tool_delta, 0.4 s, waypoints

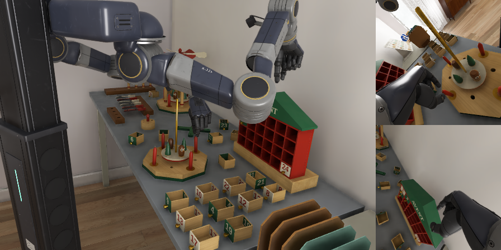R 309 196 951, 0 100 0, 57 0 82, 22, tips 15 21 124, 15 73 126, 7 43 74, -10 40 66, -21 39 59. L 49 454 1075, 4 100 -1, -27 2 96, 8, tips 15 -31 124, 15 -64 125, 7 -44 74, -10 -40 66, -21 -39 59. Base. Camera 568, 1 37 93, 100 -4 0

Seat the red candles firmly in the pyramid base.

R500500500500500499501t500500500i501500499m500500500r500500500l500500500 L499500514500501500495t500496500i500503500m500500500r500500501l500500500 B500500500
